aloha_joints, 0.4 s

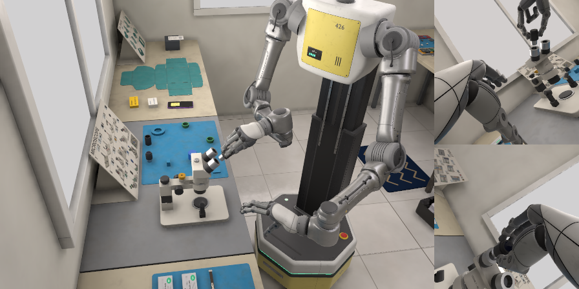R joints 17 7 -54 97 -60 -81 56, 591 -57 1050, 57 -44 -69, 79 5 62, 24, tips 15 28 134, 27 68 136, 7 69 135, -11 47 60. L joints 25 23 -8 63 112 -62 -92, 672 158 927, 30 -68 -67, -27 61 -74, 104, tips 9 10 133, 25 -112 135, 6 -113 135, -11 -113 131. Torso joints 917. Base. Camera 1396 697 1891, -57 -57 -59, -71 70 1
[0.434, 0.401, -0.136, 1.108, 1.956, -1.088, -1.603, 1.00, 0.009, 0.010, 0.133, 0.025, -0.112, 0.135, 0.006, -0.113, 0.135, -0.011, -0.113, 0.131, 0.292, 0.124, -0.935, 1.688, -1.050, -1.414, 0.979, 0.23, 0.015, 0.028, 0.134, 0.027, 0.068, 0.136, 0.007, 0.069, 0.135, -0.011, 0.047, 0.060, 0.917, 0.000, 0.000, 0.000]

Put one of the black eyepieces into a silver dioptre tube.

[0.434, 0.401, -0.135, 1.106, 1.957, -1.090, -1.604, 1.00, 0.009, 0.010, 0.133, 0.025, -0.112, 0.135, 0.007, -0.113, 0.135, -0.011, -0.113, 0.131, 0.293, 0.134, -0.930, 1.674, -1.046, -1.395, 0.993, 0.08, 0.014, 0.049, 0.128, 0.025, 0.056, 0.133, 0.007, 0.059, 0.131, -0.011, 0.047, 0.060, 0.917, 0.000, 0.000, 0.000]
